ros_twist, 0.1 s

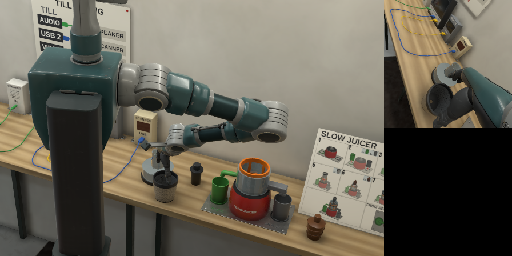R 338 -187 878, 1 0 -100, 94 34 1, 96, tips 15 -13 123, 21 107 124, 4 108 125, -13 108 121, -28 105 101. Base. Camera -1188 -296 1989, 85 1 -52, 5 -100 6

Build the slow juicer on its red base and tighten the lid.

twist: {linear: {x: 0.000, y: 0.000, z: -0.080}, angular: {x: 0.00, y: 0.00, z: 0.00}}
gripper: {position: 0.096}
thumb: {thumb_x: -0.001, thumb_y: 0.032, thumb_z: 0.008}
index: {index_x: 0.000, index_y: -0.031, index_z: 0.007}
middle: {middle_x: 0.000, middle_y: -0.024, middle_z: 0.004}
ring: {ring_x: 0.000, ring_y: -0.008, ring_z: 0.009}
little: {little_x: 0.000, little_y: -0.009, little_z: 0.009}
cmd_vel: {linear: {x: 0.000, y: 0.000}, angular: {z: 0.00}}
